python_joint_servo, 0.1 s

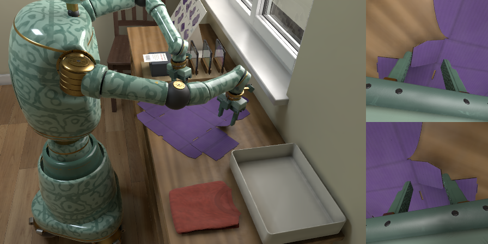R joints 91 21 -83 48 118 -103 30, 651 -207 56, -6 9 -99, 48 -87 -11, 57. L joints 114 13 -123 92 117 -64 120, 517 37 52, 5 -8 -100, 48 -87 10, 57. Torso joints 235. Base. Camera 143 -1186 931, 24 73 -64, 96 -27 4
right.servo_j([1.582, 0.371, -1.441, 0.838, 2.059, -1.800, 0.516])
right.gripper.move(0.057)
left.servo_j([1.990, 0.223, -2.143, 1.605, 2.049, -1.118, 2.099])
left.gripper.move(0.057)
torso.move(0.235)
base.move(0.000, 0.000, 0.000)

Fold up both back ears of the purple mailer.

right.servo_j([1.591, 0.372, -1.405, 0.834, 2.157, -1.850, 0.523])
right.gripper.move(0.056)
left.servo_j([2.003, 0.248, -2.106, 1.628, 2.004, -1.062, 2.097])
left.gripper.move(0.056)
